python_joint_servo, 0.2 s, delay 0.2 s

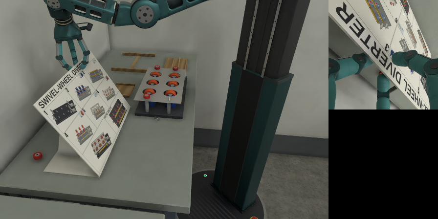R joints 29 61 47 -31 -102 -113, 559 -306 261, -1 18 -98, 28 95 17, 29, tips 0 -23 152, 19 11 153, -20 11 153. Torso joints 811. Base. Camera 796 574 632, -49 -68 -55, -82 58 1
arm.servo_j([0.512, 1.066, 0.829, -0.536, -1.786, -1.972])
arm.gripper.move(0.029)
arm.move_thumb(0.000, -0.023, 0.152)
arm.move_index(0.019, 0.011, 0.153)
arm.move_middle(-0.020, 0.011, 0.153)
torso.move(0.811)
base.move(0.000, 0.000, 0.000)

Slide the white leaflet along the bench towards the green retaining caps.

arm.servo_j([0.508, 1.026, 0.898, -0.540, -1.813, -1.985])
arm.move_index(0.020, 0.011, 0.153)
arm.move_middle(-0.020, 0.012, 0.153)
